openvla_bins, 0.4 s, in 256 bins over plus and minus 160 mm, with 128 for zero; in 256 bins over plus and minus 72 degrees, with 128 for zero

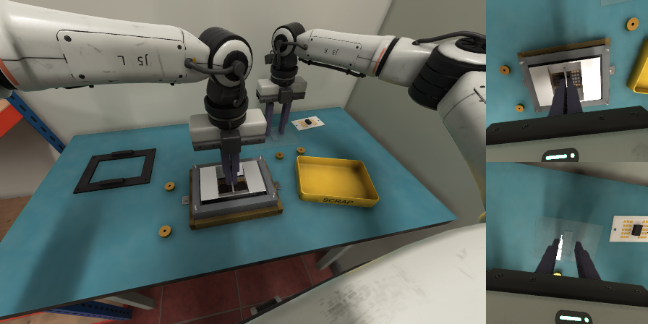R 105 -105 614, 0 68 73, 98 -14 13, 36. L -28 38 435, -1 68 73, 98 -13 13, 3. Base. Camera 407, 0 -68 -73

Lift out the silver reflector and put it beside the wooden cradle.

116 120 74 128 128 128 46 96 89 120 128 128 128 1 128 128 128
